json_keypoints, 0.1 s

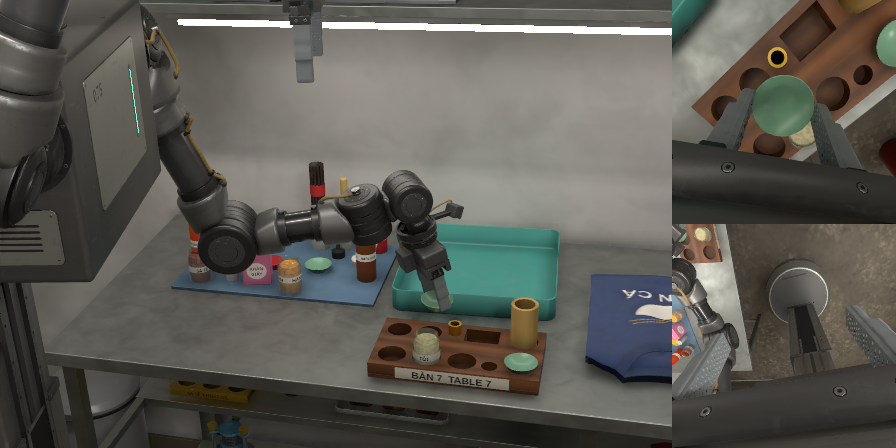R 385 33 657, 0 0 -100, 0 -100 0, 110. L 547 362 128, 23 11 -97, 42 -91 0, 55. Base. Camera 531 -1203 1004, -9 90 -42, 100 8 -5
{"right": {"points": [385.2, 32.7, 776.5, 385.2, 97.5, 656.4, 385.1, -32.5, 656.6]}, "left": {"points": [518.9, 349.0, 244.2, 562.3, 327.8, 128.1, 530.8, 395.7, 128.1]}, "base": [0.0, 0.0, 0.000]}

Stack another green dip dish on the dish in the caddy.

{"right": {"points": [385.0, 32.8, 776.6, 385.0, 97.7, 656.5, 384.9, -32.3, 656.6]}, "left": {"points": [567.9, 321.7, 245.0, 607.1, 295.9, 128.9, 586.8, 364.7, 128.9]}, "base": [0.2, 0.0, 0.000]}
